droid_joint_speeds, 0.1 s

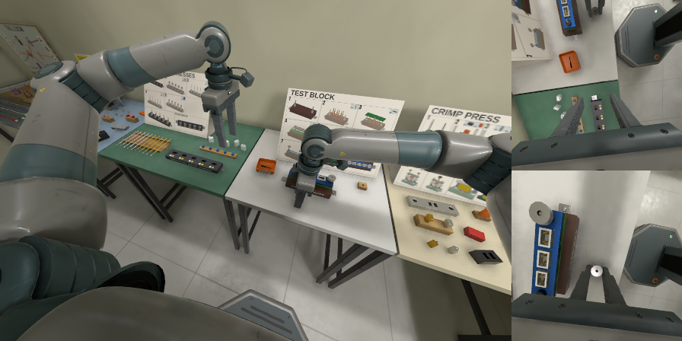R joints 90 17 -97 110 -93 83 1, 506 3 799, -1 -1 -100, -100 -4 1, 26. L joints 100 51 -82 112 102 -102 -29, 545 281 978, 0 0 -100, -100 1 0, 63. Torso joints 593. Camera 131 29 1318, 65 24 -73, 35 -94 0

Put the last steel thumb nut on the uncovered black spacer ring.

[0.07, 0.02, 0.02, 0.11, -0.01, 0.01, -0.51, 0.90, 0.00, 0.00, 0.00, 0.00, 0.00, 0.00, 0.00, 0.51, 0.000]
